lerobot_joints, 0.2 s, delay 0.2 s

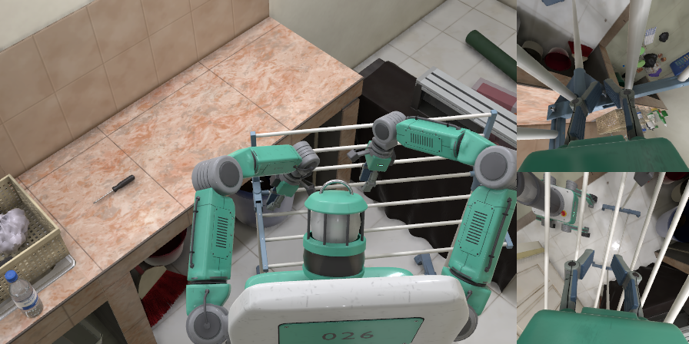R joints 140 23 41 98 -28 -63 126, 480 -152 284, -11 24 -96, 99 4 -11, 30. L joints 117 -1 46 79 123 85 -28, 514 124 149, -12 46 -88, -99 -6 11, 7. Torso joints 231. Base. Camera -669 139 1821, 62 1 -79, -3 -100 -4
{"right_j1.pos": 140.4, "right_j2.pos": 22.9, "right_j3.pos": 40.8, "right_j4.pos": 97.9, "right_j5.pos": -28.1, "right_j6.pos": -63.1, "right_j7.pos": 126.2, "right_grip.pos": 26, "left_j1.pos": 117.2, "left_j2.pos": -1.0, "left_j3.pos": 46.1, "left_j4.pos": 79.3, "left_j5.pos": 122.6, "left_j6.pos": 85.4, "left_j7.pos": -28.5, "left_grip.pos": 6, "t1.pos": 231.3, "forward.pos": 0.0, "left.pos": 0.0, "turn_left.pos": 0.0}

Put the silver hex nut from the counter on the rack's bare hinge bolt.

{"right_j1.pos": 140.3, "right_j2.pos": 22.9, "right_j3.pos": 40.8, "right_j4.pos": 97.8, "right_j5.pos": -28.1, "right_j6.pos": -63.2, "right_j7.pos": 126.2, "right_grip.pos": 26, "left_j1.pos": 117.3, "left_j2.pos": -0.4, "left_j3.pos": 45.9, "left_j4.pos": 80.1, "left_j5.pos": 122.4, "left_j6.pos": 85.0, "left_j7.pos": -28.4, "left_grip.pos": 5, "t1.pos": 231.2, "forward.pos": -0.1, "left.pos": -0.1, "turn_left.pos": 0.0}
